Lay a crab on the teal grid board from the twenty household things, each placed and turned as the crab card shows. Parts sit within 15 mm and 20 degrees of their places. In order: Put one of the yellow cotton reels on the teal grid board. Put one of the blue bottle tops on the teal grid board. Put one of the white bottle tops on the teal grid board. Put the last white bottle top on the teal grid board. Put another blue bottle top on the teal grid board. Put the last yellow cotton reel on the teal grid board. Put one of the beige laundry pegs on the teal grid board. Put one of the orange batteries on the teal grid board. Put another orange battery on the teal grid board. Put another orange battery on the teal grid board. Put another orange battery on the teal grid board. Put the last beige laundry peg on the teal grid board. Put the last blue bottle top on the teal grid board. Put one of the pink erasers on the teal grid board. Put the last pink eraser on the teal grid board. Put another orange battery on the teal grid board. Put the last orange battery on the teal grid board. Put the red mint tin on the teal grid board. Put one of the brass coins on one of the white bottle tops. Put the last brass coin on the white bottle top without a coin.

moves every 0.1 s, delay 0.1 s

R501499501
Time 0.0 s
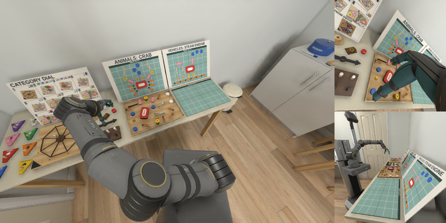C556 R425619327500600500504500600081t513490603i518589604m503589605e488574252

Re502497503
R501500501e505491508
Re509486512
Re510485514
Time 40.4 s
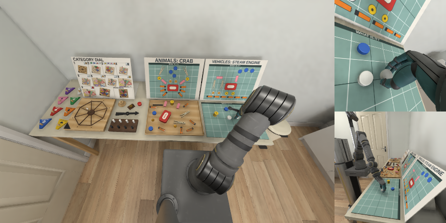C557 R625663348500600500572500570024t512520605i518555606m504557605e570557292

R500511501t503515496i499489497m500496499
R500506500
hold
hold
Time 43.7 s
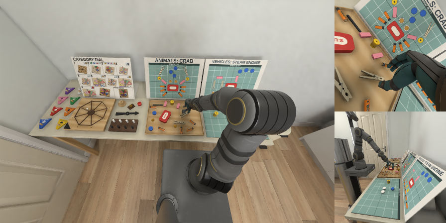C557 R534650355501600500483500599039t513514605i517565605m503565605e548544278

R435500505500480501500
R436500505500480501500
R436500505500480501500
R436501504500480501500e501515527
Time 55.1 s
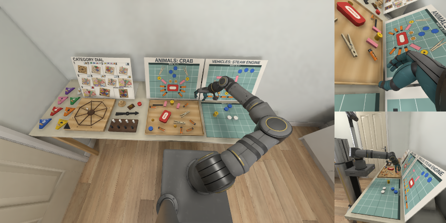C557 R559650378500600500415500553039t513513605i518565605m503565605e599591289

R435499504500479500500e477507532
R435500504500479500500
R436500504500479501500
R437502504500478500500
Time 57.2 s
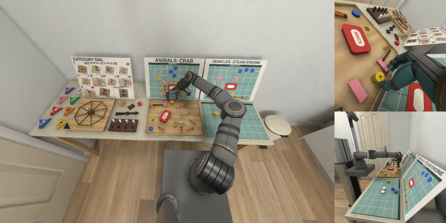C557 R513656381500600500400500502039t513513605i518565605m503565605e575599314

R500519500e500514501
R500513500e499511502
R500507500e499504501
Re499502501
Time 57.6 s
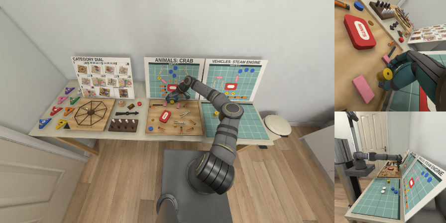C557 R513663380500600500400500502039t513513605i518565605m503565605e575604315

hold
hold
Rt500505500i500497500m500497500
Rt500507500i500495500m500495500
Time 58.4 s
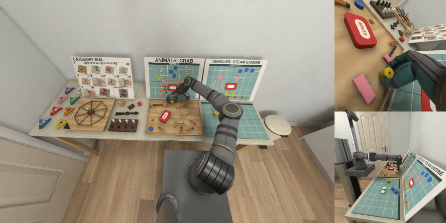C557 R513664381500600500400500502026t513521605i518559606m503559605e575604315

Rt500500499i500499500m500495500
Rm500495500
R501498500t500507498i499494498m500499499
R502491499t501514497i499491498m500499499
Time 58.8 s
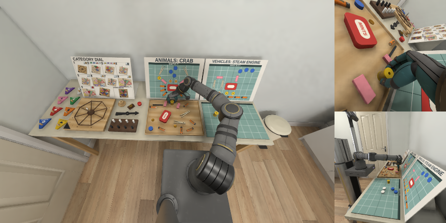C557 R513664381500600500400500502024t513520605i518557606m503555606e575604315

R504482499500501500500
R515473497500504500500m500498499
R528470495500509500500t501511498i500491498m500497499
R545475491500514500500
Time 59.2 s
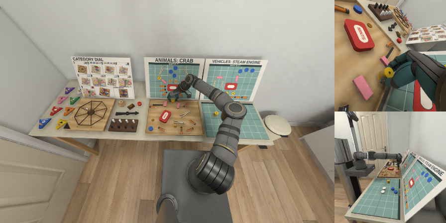C557 R516658380500600500400500505022t513522604i518557606m503556605e577601314

R556483488500518500500t501512497i500490497m500496499
R562492487499521501500t501514496i499489497
R564497487499521501500t501515496e537492459
R565500487499521500500
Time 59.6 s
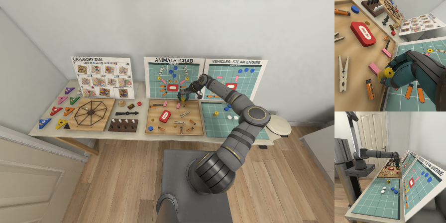C557 R535652376500600500404500527021t512522605i518556606m503555605e590594302

R565500487500521500500
R565500487500522500500t502515496m501496498
R565500487500522500500
R565500487499521500500e515495463
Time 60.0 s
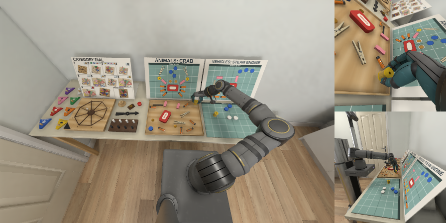C557 R558653371500600501414499551021t512522605i518557606m503555605e600592288

R564499487499521500500e512496466
R564499487499521500500e510497467
R564499487500521499500e508497468
R565500487500521499500
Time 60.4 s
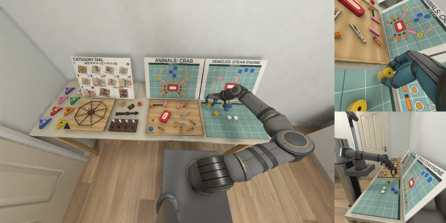C557 R581652367499600500430500572021t512522605i518557606m504555605e605590275

R565500487500522499500
R565500487500522500500
R564500487500522500500
R564500487500521500500
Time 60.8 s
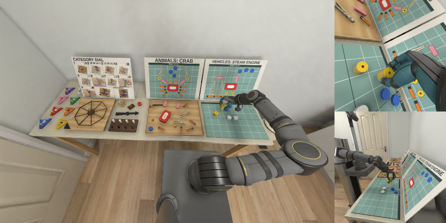C557 R604652362500600500452500588021t513522605i518557606m504555605e606589266

R564500487499521500500
R564500487500521499500e502504493
R564501487500521499500e502506496
R562505488500521499500e502509499
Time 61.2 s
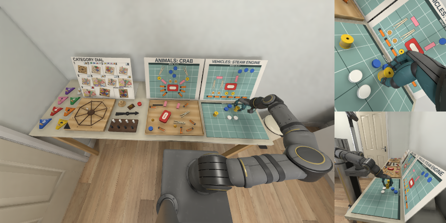C557 R627652357500600500476500597021t513522605i518557606m504555605e607589262

R559509488500520500500
R545515491500516500500
R531519494500511499500
R515514498
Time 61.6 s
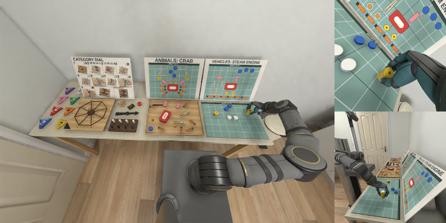C557 R646656353499600500499500600021t513522605i518557606m504555605e608593262

R506508499
hold
hold
hold
hold
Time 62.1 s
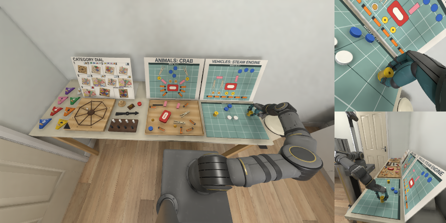C557 R649659352500600500502500600021t513522605i518557606m504555605e608595263

hold
R499499501
hold
hold
R499500501
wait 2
R499507500
R499513500
R499515500
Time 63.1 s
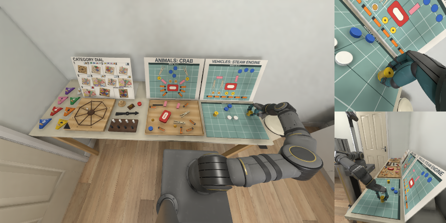C557 R648659353500600500502500600021t513522605i518557606m504555605e608595263

R500511501
R500506501
hold
hold
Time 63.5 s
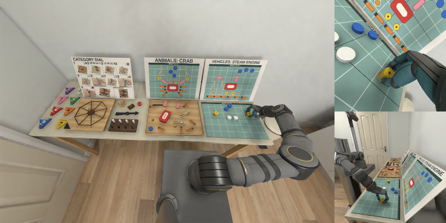C557 R648664353500600500501500600021t513522605i518557606m504555605e608597264

hold
Rt501508499i500494499m500498500
Rt500499500i500499500m500499500
Ri500501500m500501500
Rt500499500i500502500m500502500
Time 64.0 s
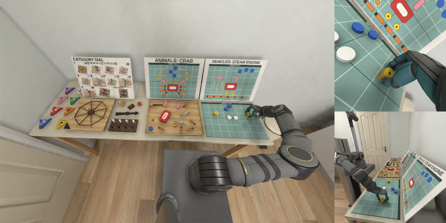C557 R648664353500600500502500600022t513522605i518557606m503556605e608597264

R500499500t500499500i500503500m500503500
R500497500t500498500i500503500m500503500
R499489500t500493500i500506500m500507500
R497481501t500494499
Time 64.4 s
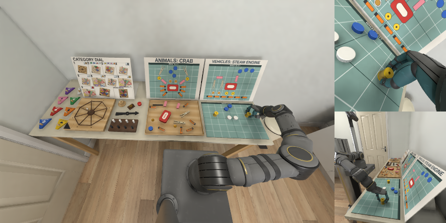C557 R648663352500600500501500600028t512519605i518560606m503559605e608597264

R488472501500498500500i500503499m500504500
R477467501500496500500
R461470501500494500500t501500500e495475485
R448478502500492501500e494475485
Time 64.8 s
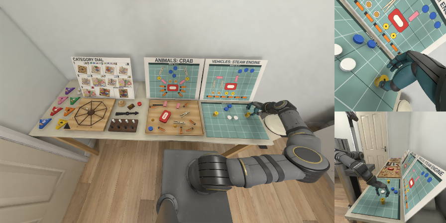C557 R643654353501600500499500600037t512514604i518564605m503564605e607591261

R439488503499491501500e493478487
R436495503499490501500
R435499503500490500500
R435500503500490501500
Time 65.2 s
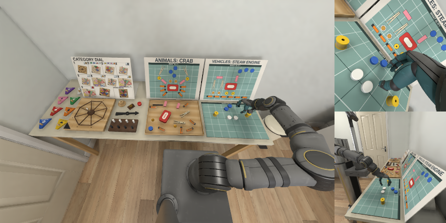C557 R622649354500600500488500599037t513514604i518564605m503564605e605583257

R435500503500490501500
R435500503500490501500
R435500502500490500500e492484507
R435500502500490500500
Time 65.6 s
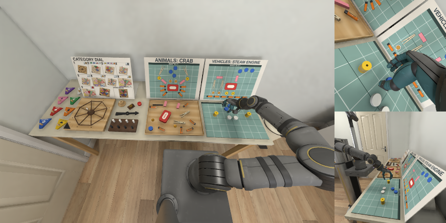C557 R599649355500600500476500597037t513514604i518564605m503564605e601575257

R435500503500490500500
R436500503499490501500
R436500503499490501500
R436500502500490501500
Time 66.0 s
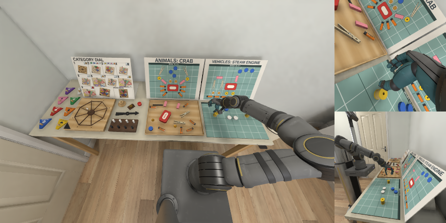C557 R576650356500600500464500593037t513514604i518564605m503564605e598569262

R436500503500490500500
R436500503500490500500
R437502503500490500500
R440505502500490501500
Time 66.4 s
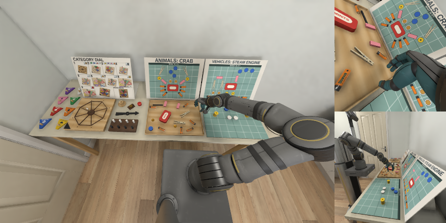C557 R553650357501600500453501588037t513514604i518564605m503564605e591562271

R452509502500492501500
R466511501500494501500
R482509501
hold
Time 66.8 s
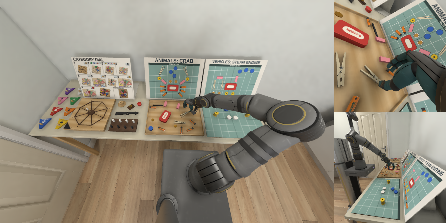C557 R537653357500600500445500584037t513514604i518564605m503564605e583559281

hold
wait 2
R500500500
R500506500t500505500i500496500m500495500
R500516500
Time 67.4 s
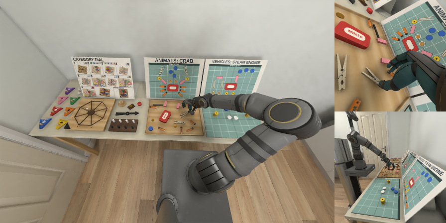C557 R536654357500600500445500583037t513515604i518564605m503564605e582559282

R500525500i500496500
R500530500i500499500m500499500
R500527500t500506499i500497500m500498500
R501521500t499500500i500501500m500499500
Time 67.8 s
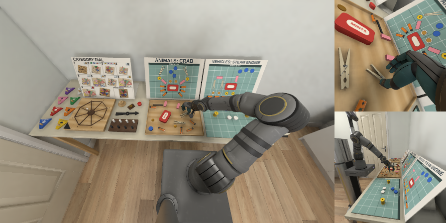C557 R536662357500600500445500583028t513519604i518560605m503559605e579559287

R501512501t500504499i500497499m500498499
R501506501t500498500i500499500m500501500
Rm500501500
Rt500498501
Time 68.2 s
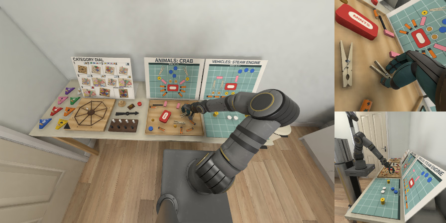C557 R536667357500600500445500583024t513521604i518558605m503558605e576560292

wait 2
Rt500505500i500496500m500496500
Rt500506500
Rt500506500m500496500
Rt500505500i500496500m500496500
Rt500505500i500496500m500496500
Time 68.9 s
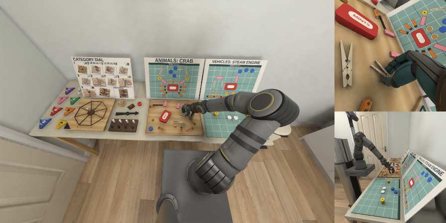C557 R536667357500600500445500583018t513525605i518555605m503555605e576560292

Rt500505500i500496500m500496500
Rt499500500i500501500m500495500
Rt500503499i500499500m500499500
Rt501509497i499495498m500499499
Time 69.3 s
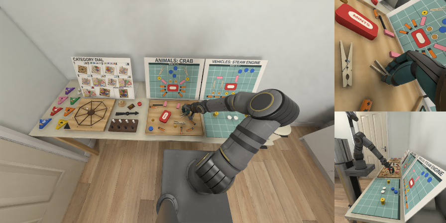C557 R536667357500600500445500583012t513527605i518552605m503552605e576560292

Rt501516495i499491497m500498498
Rt501516494i499490497m500496498
Rm500495498
R501495500t502514495
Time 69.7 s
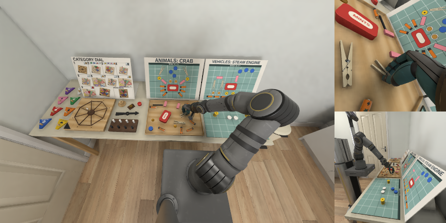C557 R536667357500600500445500583010t513529604i517552605m503552605e576560292

R502486500500501500500
R510477501500505500500
R523470502500511500500
R540472504500518500500
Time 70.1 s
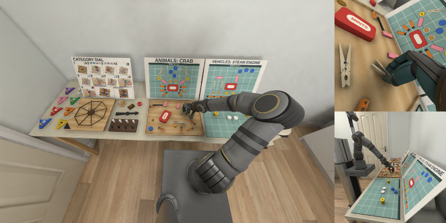C557 R537663357500600500446500584010t513530604i517552605m503552605e577559289

R554480505500524500500
R563490506500528500500
R567496507500530500500
R568499507500531500500
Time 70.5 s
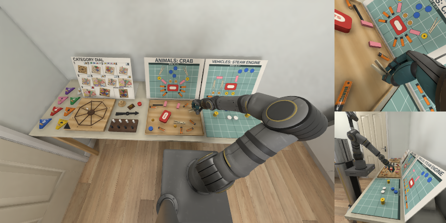C557 R554655359500600500470500595010t513530604i517552605m503552605e577554280

R568499507500531499500
R568499507500531499500
R569499507500531499500
R569499507500532499500
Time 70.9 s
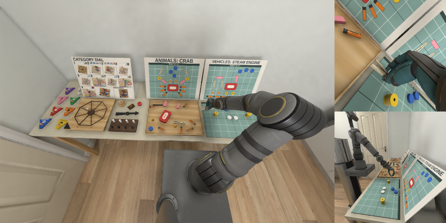C557 R578655361499600500507500600010t513530604i517552605m503552605e572552281

R569499507500532499500t500513495
R569499507500531499500
R569499507500531499500e499514522
R569500507500531499500e503518523
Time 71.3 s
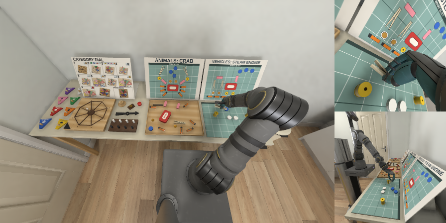C557 R599655363499600500540500591010t513530604i517552605m503552605e569554288

R569500507500531499500e505521525
R568501506500531499500e508526526
R567503507499531499500
R558508506499527499500
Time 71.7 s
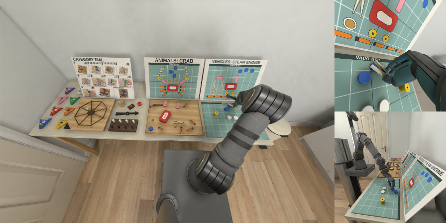C557 R626655365499600500575501567010t512529604i517552605m503552605e572561295

R545513505500521499500
R528513503500513498500
R513509502
hold
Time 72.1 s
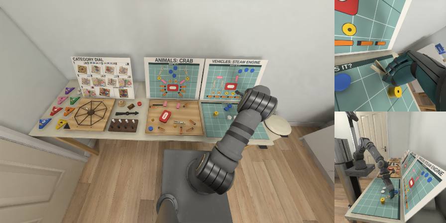C557 R644658367499600500590501543010t512529604i517552605m503552605e576572302

hold
hold
hold
hold
R500509500
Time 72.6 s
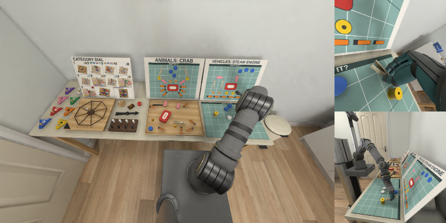C557 R645659367500600500591500542010t512529604i517552605m503552605e576573303

R500518500
R499521500t502513496
R499516500
hold
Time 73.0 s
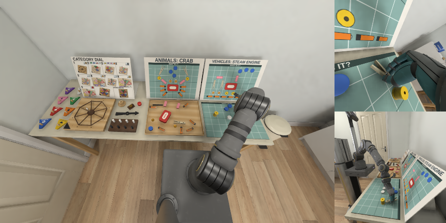C557 R644665367500600500591500542010t512529604i517552605m503552605e576575305

R500503500
hold
hold
hold
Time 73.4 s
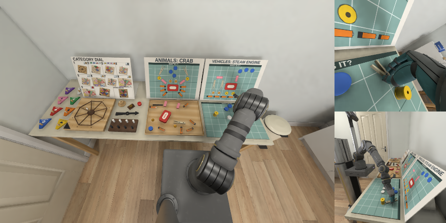C557 R644666367500600500591500542010t512529604i517552605m503551605e576577306

hold
R501501499
hold
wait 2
R500501500t501510497i500493498m500496499
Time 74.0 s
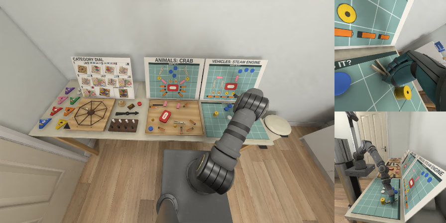C557 R645666367500600500591500542010t512529604i517551605m503551605e577577306

R500502500t500503499i500498499m500499499
R500501500t500499500i500501500m500501500
Rt500499500i500502500m500502500
R500499500t500498500i500502500m500502500
R500497500t500498500i500502500m500503500
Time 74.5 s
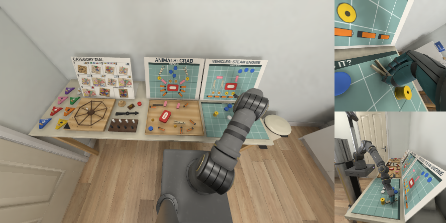C557 R645666367500600500591500542013t512528604i517553605m503552605e577577306

R500490500t500493500i500505500m500506500
R498481500t500488500i500510500m500511500
R490469500500498500500t500484500i500515500m500515500
R480462500500496500500t500482500i500518500m500517500
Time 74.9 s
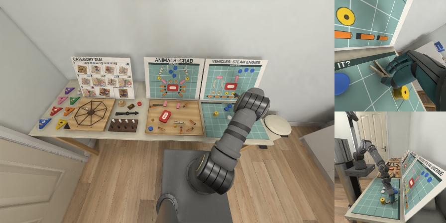C557 R645664367500600500591500542024t512522605i517558605m503558605e576575305

R464464500500493500500t500481500i500519500m500518500
R451471500500492501500t501485500
R441483500500490501500
R437492499500489501500
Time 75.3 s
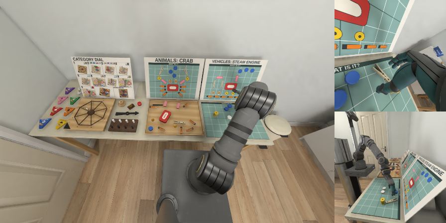C557 R634652367501600500588499548066t512501605i518580606m503579605e569564300

R435499499499488500500
R434500499499488500500
R434500500499488500500
R434500499500488501500
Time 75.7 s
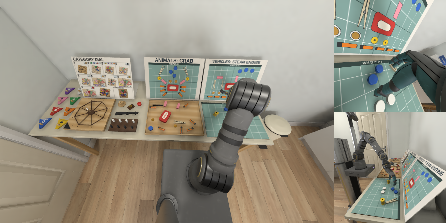C557 R611650367501600500580499560072t513497605i518582605m503581605e557555297

R434500499500488501500e472488488
R435500499500489501500
R435500499499489500500
R435501499499488500500
